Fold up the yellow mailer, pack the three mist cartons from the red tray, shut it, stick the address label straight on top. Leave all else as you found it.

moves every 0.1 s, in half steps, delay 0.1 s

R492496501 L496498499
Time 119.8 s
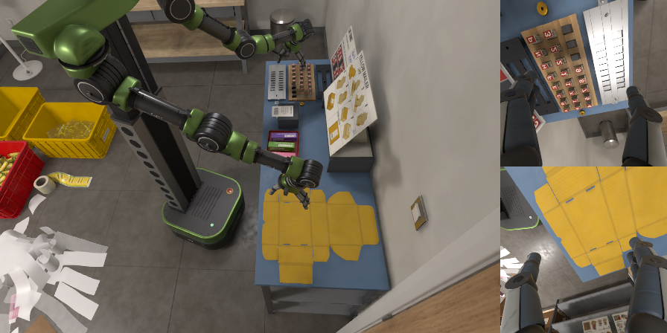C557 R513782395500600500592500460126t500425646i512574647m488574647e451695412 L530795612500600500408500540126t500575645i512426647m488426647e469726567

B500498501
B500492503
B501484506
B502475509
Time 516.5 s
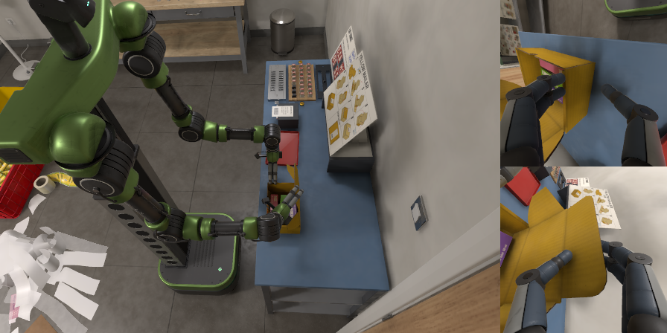C557 R518775396558513580524403499034t500474645i512526647m488524647e406751357 L498821442497576435504565576053t500535646i512465647m488465647e414751468

R452520503497500427500i500498499
R452522503497502427500 Li500506500
R454526504496502429500i500497498
R454530504495502433500i500496498 Lm500506499
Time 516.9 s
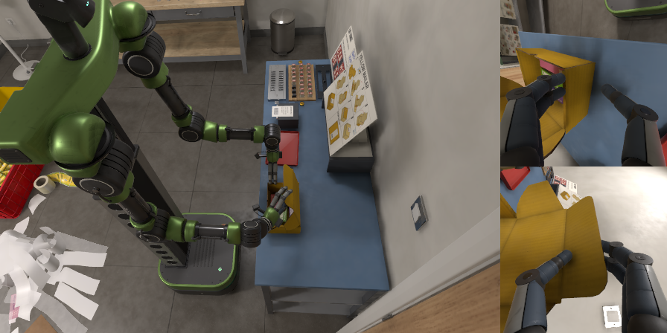C557 R510777397559490580484401500034t500474645i512526647m488524647e391752358 L498821442497576435504565576053t500535646i512465647m488465647e414751468

R456536502495502441500 Li500507500
R459544501497502452500i500496499
R467554500498502465500i500495499
R475560500498500475500i500493499
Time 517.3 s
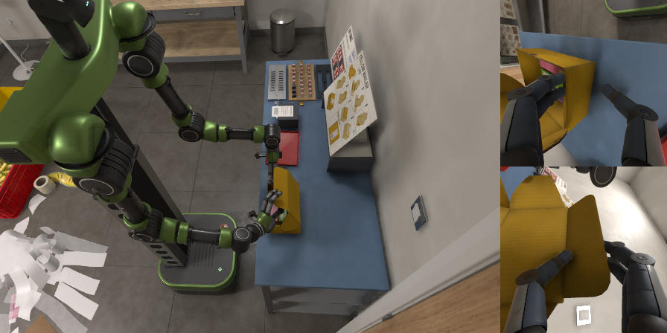C557 R503783397554474580453412502035t500474645i512528647m488524647e385752359 L498821442497576435504565576053t500535646i512465647m488466646e414751468

R487564501498500483500
R498564500498500489500i500491498 Li500507499
R510560500i500491498
R523558499i500490498
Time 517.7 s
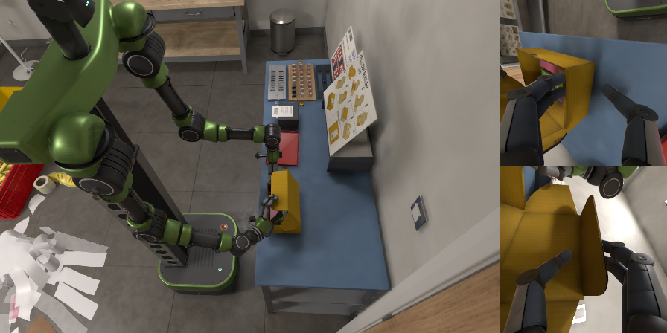C557 R501793397552469580445417503035t500474645i512528647m488524647e388752359 L498821442497576435504565576053t500535646i512466647m488466646e414751468

R525544500499498498500i500490498 Li500506499
R516528500
Ri500492498
Ri500494498m500497499 Lm500505500
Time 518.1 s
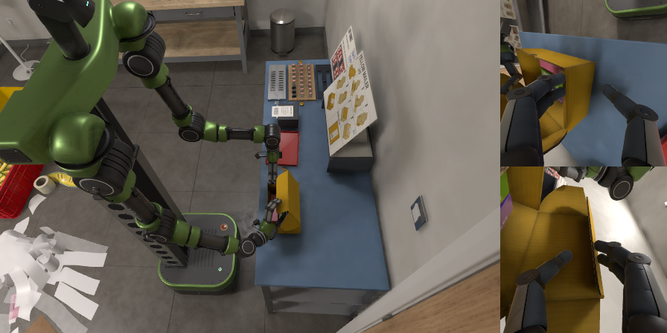C557 R505800397551469580444417503034t500474645i512523646m488527647e397752358 L498821442497576435504565576053t500535646i512466646m488466646e414751468

R500498500500500500500m500496499
Ri500496499
R498496500t500496500i500501499m500501499
R484486490t500490500i500509500m500508500
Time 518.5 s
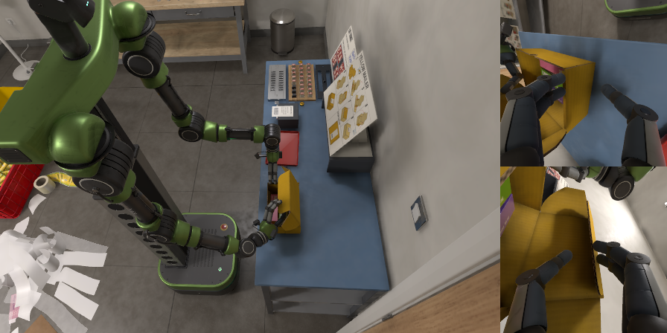C557 R505800397551469580444417503032t500474645i512522646m488526647e397752358 L498821442497576435504565576053t500535646i512465646m488465647e414751468

R466474478i500511500m500510500
R449466461i500511501m500507500
R442462449m500503499
R436462432
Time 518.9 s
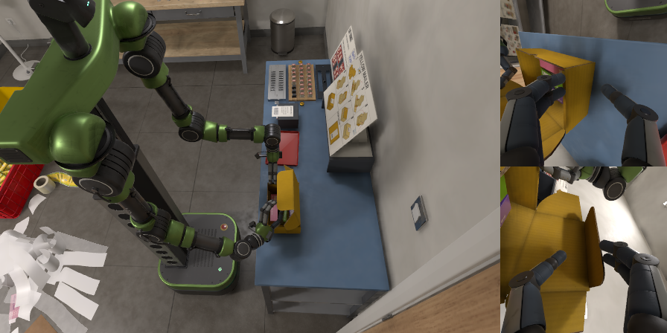C557 R500796392551469580444417503052t500465645i512532646m488536647e391752358 L498821442497576435504565576053t500535646i512465646m488465647e414751468

R435460417500500502500m500499500 L498504501
R453464419496496518500m500498500 L497496505
R478468429490492535500 L497486514
R504472441486488550500 L499476533
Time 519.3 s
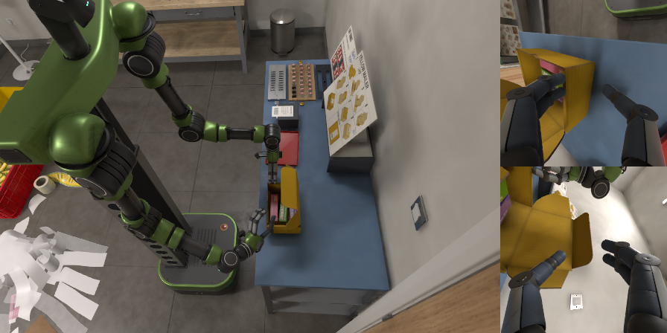C557 R490790380552473581448415504053t500465645i512534646m488536646e381751362 L498821442497576435504565576052t500535646i512466646m488466647e414751468

R517474446482488559500 L500464551
R524474448479488565500 L503456575i500497500m500498500
R526474449478488567500 L504450589500498502500i500495501m500496500
R526476449478488567500 L510444587494492507500m500496500
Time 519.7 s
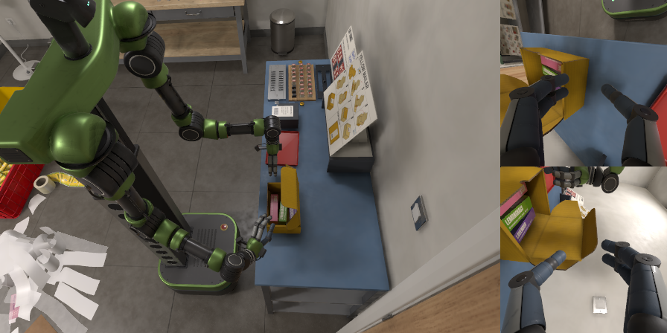C557 R493787371550499586479403511053t500465645i512534646m488535646e384752363 L498816451496577436504564576049t500535646i512470646m488469646e413751469

R526476451478488567500 L521440569487484513500
R528476451478488560500 L534436541478474522500
R528476451479486555500 L542434520472466530500
R527476453478486548500 L548432507469462536500
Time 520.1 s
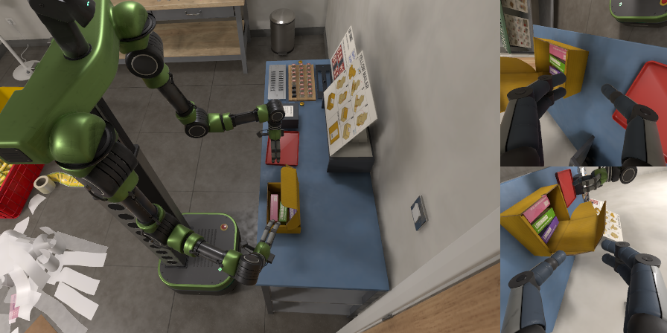C557 R497784362540527588514404523053t500465645i512534646m488535646e398752356 L502805462497571429491570571052t500535646i512466647m488466646e419750472

R529478455478488540500 L549432501467460537500
R539486472481490528500 L551434493468462532500
R555498494486492517500 L555440486470466524500
R577514520492496517500 L566456464479478518500
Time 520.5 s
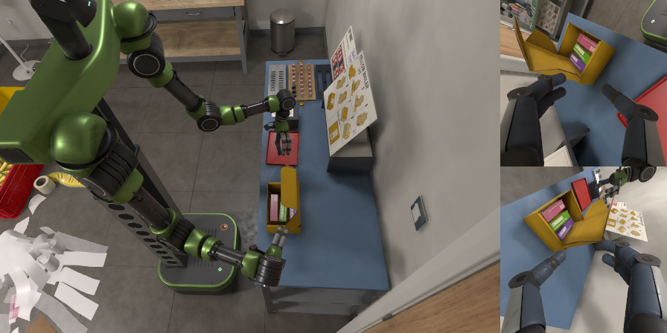C557 R503781356526544586533412535053t500465645i512534646m488535646e413749349 L511794461502556417462577551052t500535646i512466647m488466646e431746477

R596526539497498522500 L579472445489488512500
R609534552499500531500 L589482426498496508500
R608536554498500534500 L587486426
R577524541498500526500 L562490445
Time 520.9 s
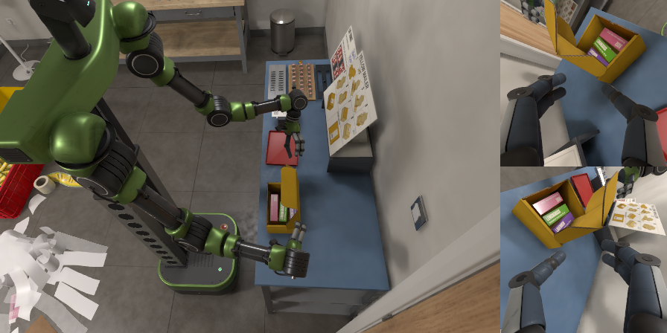C557 R519786362518549585544418538053t500465645i512534646m488535646e431743346 L524789452505551414453577543052t500535646i512466647m488466646e443740478

L531494472500500500500
hold
hold
hold
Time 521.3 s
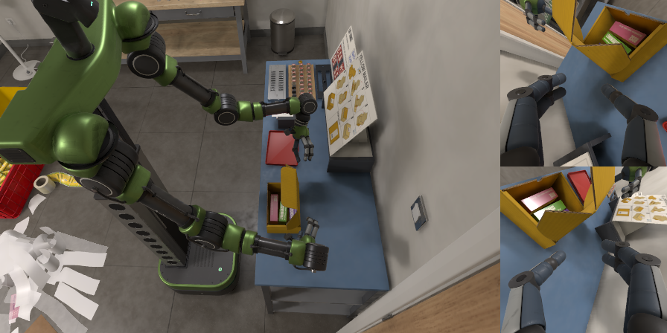C557 R526788366514551585551423538053t500465645i512534646m488535646e444736346 L531788447504551414452577543052t500535646i512466647m488466646e451735476

R498500500
hold
hold
hold
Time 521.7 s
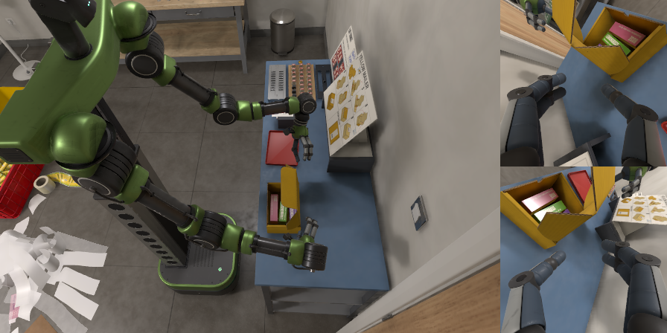C557 R526788366514551585551423538053t500465645i512534646m488535646e444736346 L530788447504551414452577543052t500535646i512466647m488466646e451735476

hold
hold
L498498500
hold
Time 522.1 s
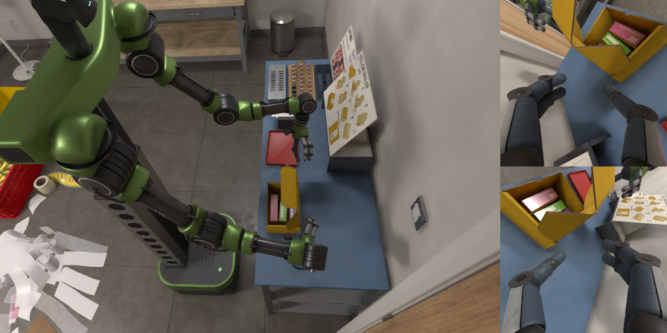C557 R526788366514551585551423538053t500465645i512534646m488535646e444736346 L530788447504551414453577543052t500535646i512466647m488466646e451735476

hold
hold
hold
hold
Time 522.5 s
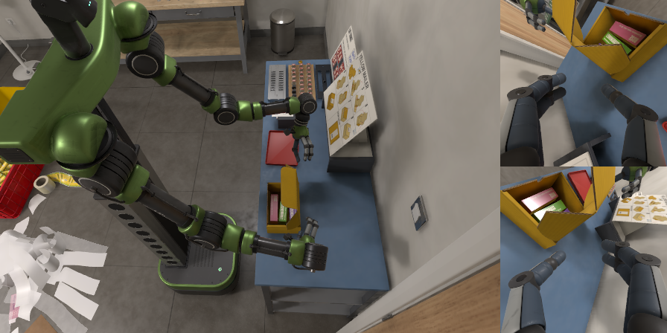C557 R526788366514551585551423538053t500465645i512534646m488535646e444736346 L531789447504551414452577543052t500535646i512466647m488466646e451735476

R491498521500500498500 L486498482499500498500
R484498541501498494500 L478498462497502493500
R478498559502496492500 L469500448498502491500
R474498560502496492500 L466498445498502491500
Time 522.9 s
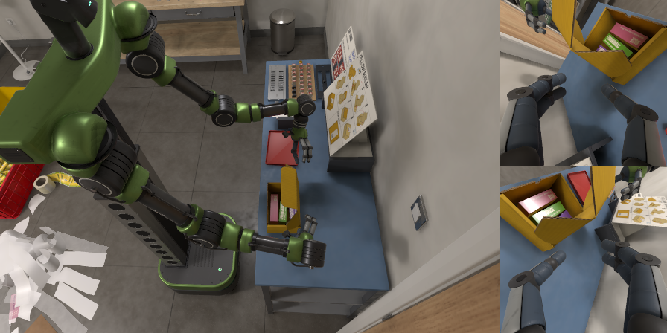C557 R525788370514551585550422538053t500465645i512534646m488535646e442737347 L529789444505551414454578543052t500535646i512466647m488466646e449737475

R467500554 L458500451
R457504545 L452504458
R455506545500500498500 L452506460499500498500
R456506547501498494500 L452506458497502495500
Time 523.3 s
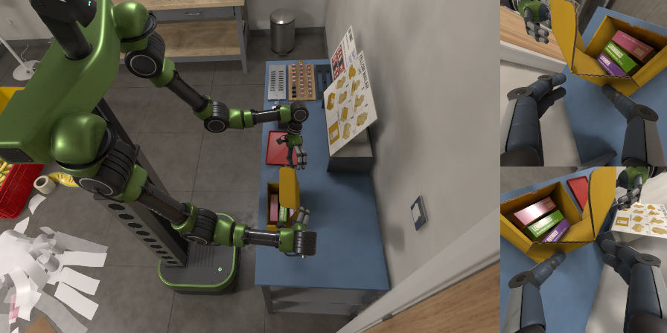C557 R520789379514550585547421539053t500464645i512534646m488535646e435742351 L522789436506550414457579543052t500535646i512466647m488466646e441741471

R456510539502494484500 L451510466495506485500
R448516527504490474500 L445516479494510474500
R443524513504486466500 L442524493494514466500
R440530509505486462500 L439530498493516461500
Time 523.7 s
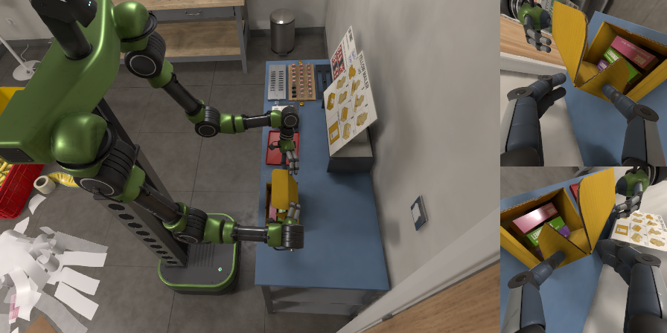C557 R512791384516548586538416540054t500464645i512534646m488535646e426746354 L515791431508548412466584543053t500536646i512466647m488466646e431746470

R441534505503484460500 L440536500493516461500
R444540503504484458500t500501500 L444540501493516459500
R448546502501484459500 L450546503495516460500
R454548504499484459500 L454548502497516458500
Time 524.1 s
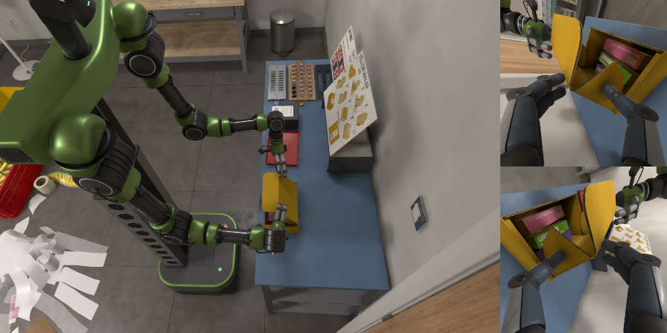C557 R503796385518543589514410541054t500464645i512534646m488535646e412750355 L505797431509543410490590542053t500536646i512465647m488466646e417750469

R461546501490486463500 L460546503507514461500i500501499
R466542498479488466500 L464542504518510465500
R468536495464492471500 L470536507532506468500
R471532493453496474500 L473532510542504471500
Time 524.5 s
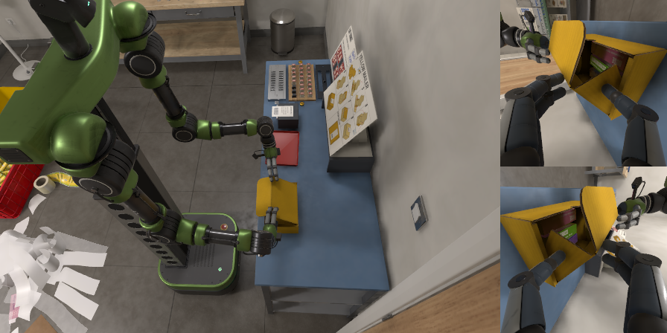C557 R497804385520545587492412547054t500464645i512535647m488535646e401752357 L499804431512545411513588546054t500536646i512464646m488466646e406752469

R473534494449500474500 L475534511549500468500i500503500
R475536494451502474500i500498500 L475536509549498468500
R482526496464502479500 L482528506535498475500i500504500
R492512498482502490500 L491512504517498488500
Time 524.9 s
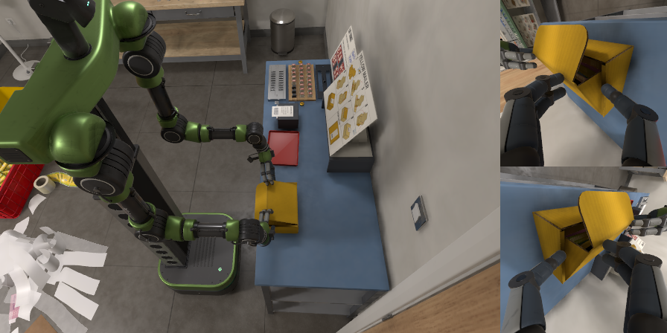C557 R493810384528564572480431569054t500465645i512536647m488535646e389752358 L495811433521564426526569567054t500535646i512464646m488466646e395752469

R504488499499504504500i500498500 L504488501501498504500i500504500
R515470499508506516500i500498500 L515470499493496519500i500504500
R521456499513506524500 L521456499488494526500
R520454494514506526500i500500499 L521454505488494526500
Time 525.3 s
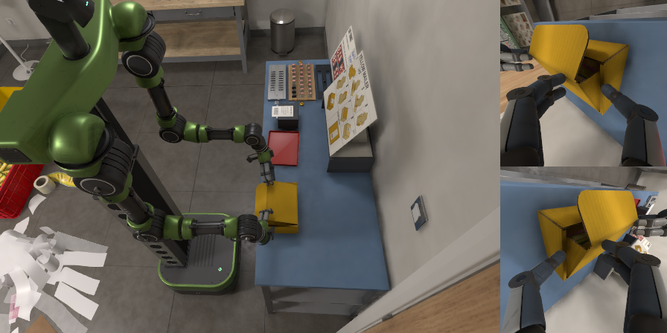C557 R494808383528566570483432571053t500465645i512534647m488535646e388752358 L496809433520566428524568569052t500535646i512466647m488466646e394752469

R514458477i500501500 L515460522492496519500
R506468456506502510500i500501500 L511468542
R499474442 L505474557i500499500
R500478440 L505478559i500498500
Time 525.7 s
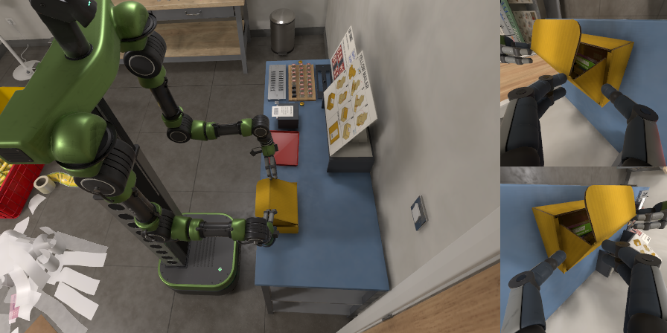C557 R496802379523564573492427567053t500465645i512534646m488535646e395752358 L499803437516564425515573566052t500535646i512468647m488466646e401752468

R500486457 L504484544
R499492477
hold
hold
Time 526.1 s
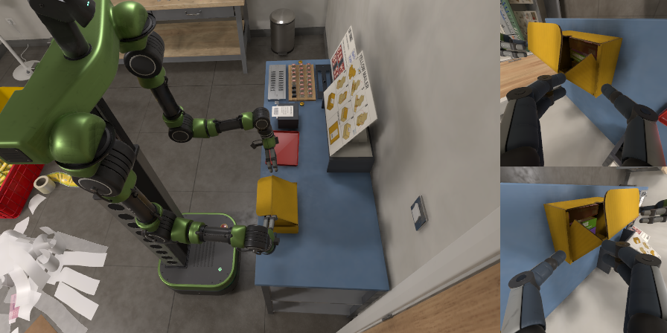C557 R496800372523564573492426567053t500465645i512534646m488535646e397752358 L500800444515564425515574566052t500535646i512466647m488466646e402752469

hold
R490496500511518513500t500504500i500496500m500496500 L508522510509502512500
R484492498523538526500t500505500i500495500 L520544521519506525500
R478488497530554538500t500505500i500495500m500495500 L531562526525508535500
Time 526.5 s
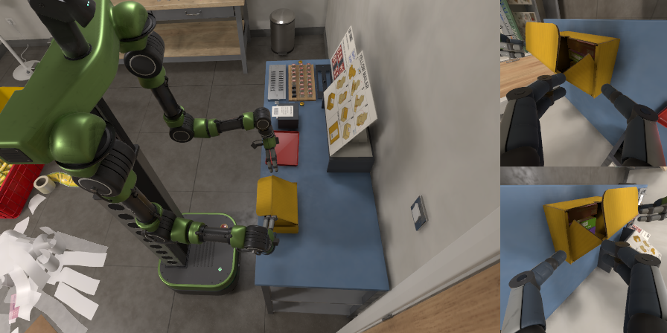C557 R496799372524563574497424565050t500466645i512533647m488534646e397752358 L500802445513567426513572568053t500535646i512466647m488466646e403752469

R478488497534558541500t500501500i500499500m500499500 L530568519525510535500
R478486497536558541500t500505499i500496499m500496500 L521572490
R476486496536558541500t500501500i500498500m500498500 L506572466509504512500
R474484496536558541500t500504499i500496499m500497499 L497558462
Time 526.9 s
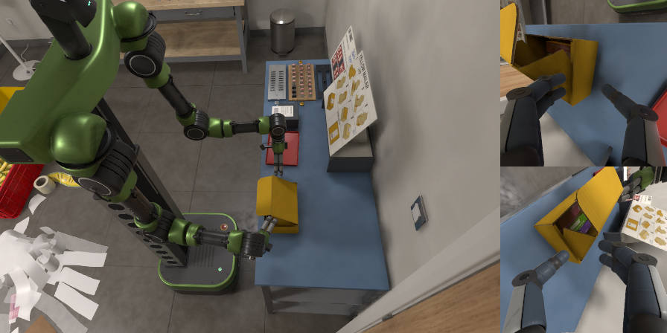C557 R493798372536555575535417544041t500471645i512529646m488530646e395752358 L505814447497576435504565575053t500535646i512466647m488466646e419750469

R474486498536558541500t500499500i500500501m500499500 L496540474
R474486498536558541500 L496524489
R476486498534558541500t500498501 L499518496
R478486499534558541500 L500512498
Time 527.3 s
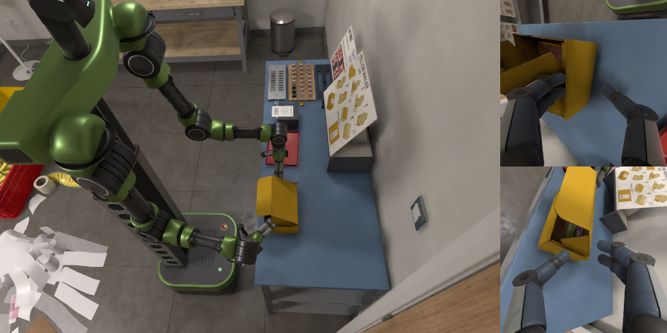C557 R489795371548550572564424511040t500471645i512528647m488528646e391752359 L504821443496576435504565576053t500535646i512466647m488466646e421749468

R477486501536558541500 L498508500
R478486499536558541500 L498506500
R477486501536558539500
R480486506532554538500 Li500503501
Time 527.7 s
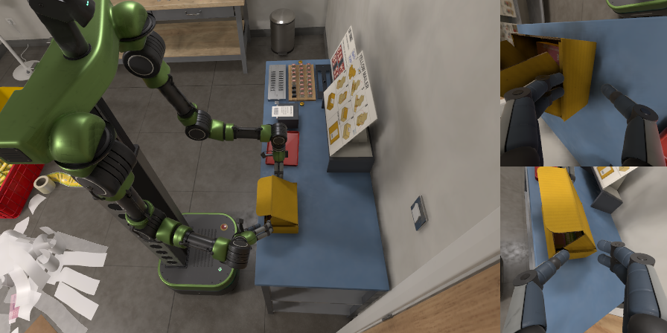C557 R486793371560550563577442473041t500470646i512528647m488528646e386752361 L504822443496576435504565576055t500535646i512463646m488463646e422749468

R484488517529544534500 Li500504501m500504501
R497492540519522523500 Li500504500
R509498566509498512500 Li500505500
R519502587503482505500 Lm500505500
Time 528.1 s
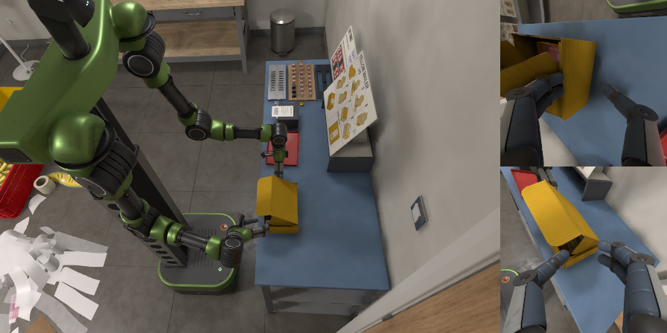C557 R484791375564552557577462448041t500470646i512528647m488528646e381751363 L505822443496576435504565576055t500535646i512463647m488463647e422749468

R523504594502474500500 Li500505499
R523502594500474498500 Li500506499m500506500
R522502589500474498500
R514500565500482500500
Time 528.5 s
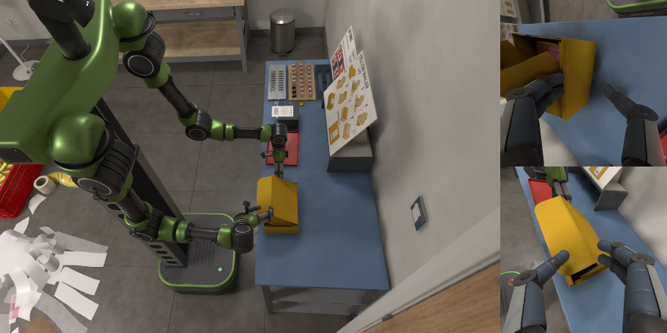C557 R488792390555552565583463459041t500470646i512528647m488528646e385752360 L505822443496576435504565576054t500535646i512464647m488464647e422749468

Li500506500m500506500
hold
hold
Li500507500
hold
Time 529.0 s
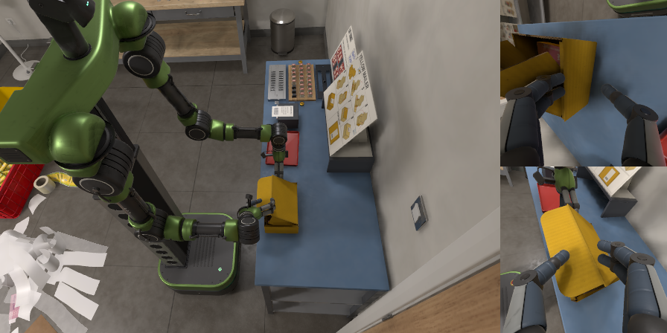C557 R489792396551552568586464464041t500470646i512528647m488528646e389752358 L505822443496576435504565575054t500535646i512465647m488465647e422749468

Li500507499m500506499
hold
R500500500
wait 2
R502512500492500482500
R502522500486500464500 Lm500506500
R498528501479500450500
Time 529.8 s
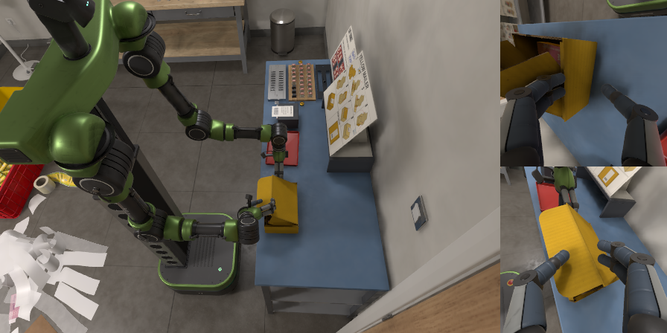C557 R489793396554551567584459464041t500470646i512528647m488528646e389752359 L505822442496576435504565575053t500535646i512465646m488465646e422749468

R495528503477500447500
R497528503476500445500
R503528505477500449500
R512528501
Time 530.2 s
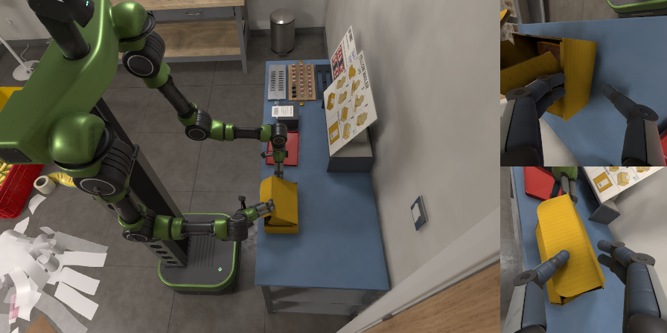C557 R489797397568541562567431472041t500470646i512528647m488528646e379751359 L505822442496576435504565576053t500535646i512465646m488465646e422749468

R521528499494500490500
R521532499503500505500
R515538499504500509500 Li500507500
R500544500499500498500
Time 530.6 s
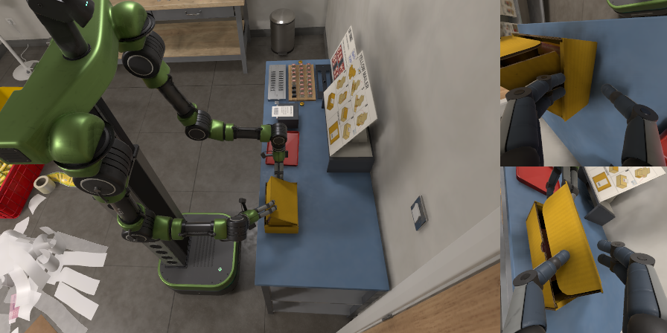C557 R492802397570537561562426474041t500470646i512528647m488528646e379751358 L505822442496576435504565576053t500535646i512465646m488465647e422749468

R489544502492502484500
R485534503492502482500 Lm500507500
R489518502495500486500
R496506501 Li500508499
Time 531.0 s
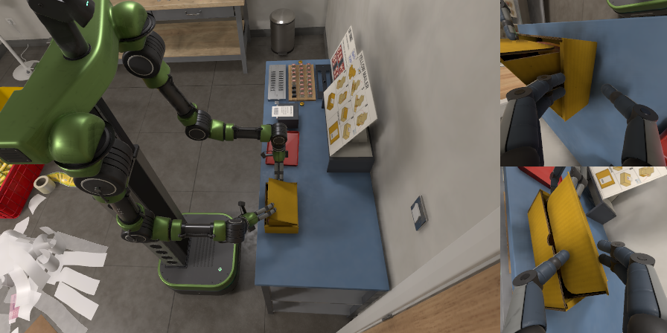C557 R491809397573535559557421476042t500470646i512528647m488530647e378751358 L505822442496576435504565575053t500535646i512465647m488465647e422749468

Rm500498500
hold
Rt500501499
R501498504504502509500m500497500 L497502503
R500494510511502525500 L496492509
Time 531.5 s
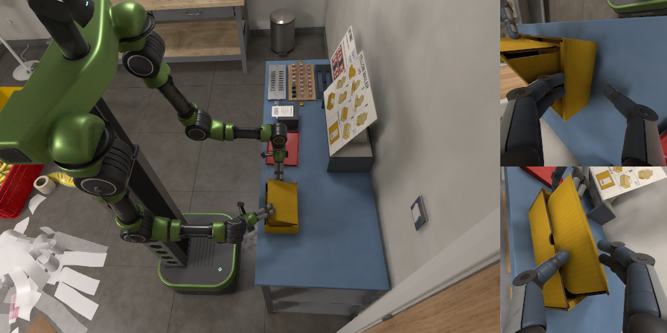C557 R490809397573534559556420477042t500470645i512528647m488530647e377751358 L505822442496576435504565575053t500535646i512465647m488466647e422749468

R498490516517500541500t500501500 L498476528m500506499
R497490520520500548500m500496499 L498456553i500506499
R493492519521500550500m500495499 L499434574i500501500m500500499
R489494514523500553500 L494420587i500495501m500496501
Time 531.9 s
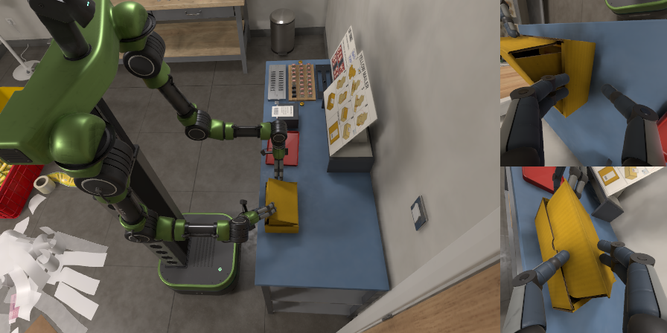C557 R491808399567542562569434471042t500471645i512528647m488531647e382751358 L505819446496576435504565576047t500535646i512472646m488471646e421749469

R486502507520498546500m500494499 L485414589i500494501m500495501
R483512502517498535500 L476410587
R484526500509500523500m500494499 L473426570i500497500
R483534502m500494499 L482452543
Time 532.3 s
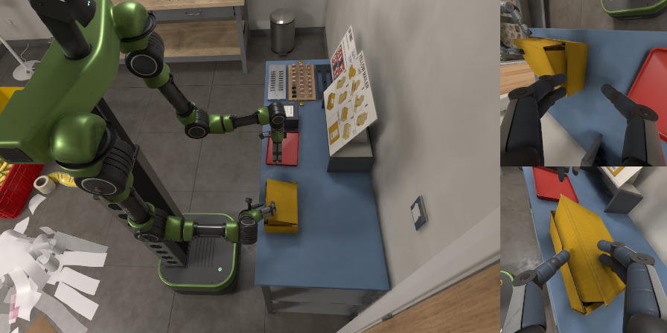C557 R489808401554551567583457464041t500471645i512528647m488530647e389752358 L503805461497576435504565576052t500535646i512467647m488467647e419750471

R485540503m500494499 Lm500499500
R485542501
R488536499
R492524498
